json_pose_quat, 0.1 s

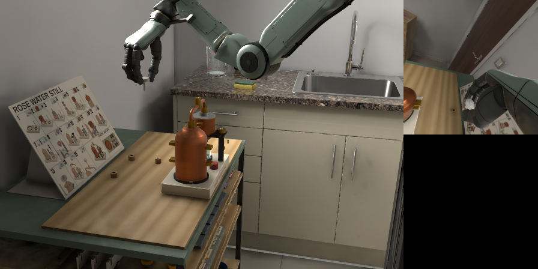R 675 -119 1177, 2 3 -100, 57 82 4, 24, tips 19 34 149, 31 77 150, 8 77 149, -14 52 67. Base. Camera 158 1228 1504, 23 -91 -33, -97 -25 1
{"arm": {"position": [0.675, -0.119, 1.177], "rotation": [0.006, 0.299, 0.954, 0.018], "gripper": 0.024, "thumb": [0.019, 0.034, 0.149], "index": [0.031, 0.077, 0.150], "middle": [0.008, 0.077, 0.149], "ring": [-0.014, 0.052, 0.067]}, "base": [0.000, 0.000, 0.000]}

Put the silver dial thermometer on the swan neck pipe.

{"arm": {"position": [0.669, -0.119, 1.181], "rotation": [0.009, 0.299, 0.954, 0.019], "gripper": 0.009, "thumb": [0.021, 0.047, 0.146], "index": [0.030, 0.069, 0.148], "middle": [0.008, 0.072, 0.147]}, "base": [-0.039, 0.000, 0.000]}
